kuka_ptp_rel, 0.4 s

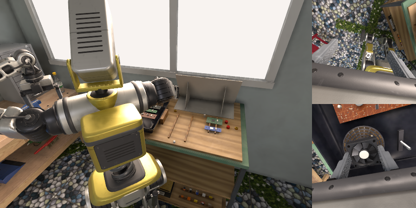R joints 51 36 -69 100 -121 91 103, 417 -147 59, 0 0 -100, -71 -70 0, 59. L joints 119 65 -86 130 -61 104 -110, 290 230 370, 0 0 -100, 0 -100 0, 110. Torso joints 454. Base. Camera -498 26 768, 77 -32 -56, -41 -91 -5

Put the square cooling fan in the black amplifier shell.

R: PTP_REL {A1 -1.20, A2 -0.48, A3 -0.73, A4 -1.76, A5 -1.28, A6 -1.93, A7 -0.74}
R: GRIP(49.0)
